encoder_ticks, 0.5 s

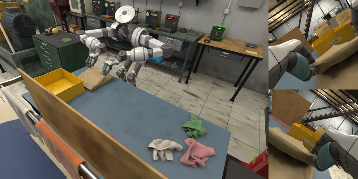R joints 124 30 -94 119 16 -85 92, 791 50 98, 53 3 -85, 85 4 53, 0, tips 23 51 150, 29 73 154, 6 71 154. L joints -43 110 72 126 18 -49 83, 786 273 97, 52 -5 -85, -85 8 -53, 2, tips 23 -50 152, 30 -74 155, 6 -71 154. Torso joints 266. Base. Camera 1586 1185 825, -65 -45 -61, -60 80 5
3463,2394,981,3402,2234,1084,3094,0,23,51,150,29,73,154,6,71,154,1553,3296,2871,3476,2255,1488,2996,2,23,-50,152,30,-74,155,6,-71,154,266,0,0,2048

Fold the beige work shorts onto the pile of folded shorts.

3433,2393,945,3457,2119,1024,3137,0,25,71,142,29,54,147,6,64,150,1497,3259,2867,3534,2090,1467,3088,0,24,-73,142,29,-53,147,6,-62,150,264,0,0,2048
